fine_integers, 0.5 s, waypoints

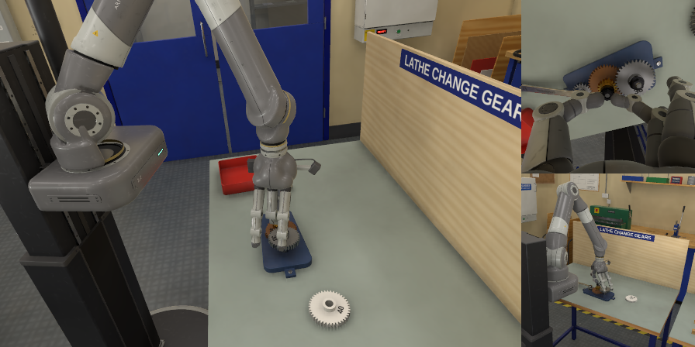R 457 46 85, 0 0 -100, -14 -99 0, 9, tips 0 -18 158, 30 105 171, 0 14 160, -30 105 171. Base. Camera 544 -642 619, -15 85 -51, 99 12 -9
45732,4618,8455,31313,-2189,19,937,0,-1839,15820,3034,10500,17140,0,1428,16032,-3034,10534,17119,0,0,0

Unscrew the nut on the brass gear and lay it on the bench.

46106,4757,8369,27253,15603,-59,0,0,-1375,15591,3034,9810,17528,0,568,15602,-3034,9835,17548,7,0,0
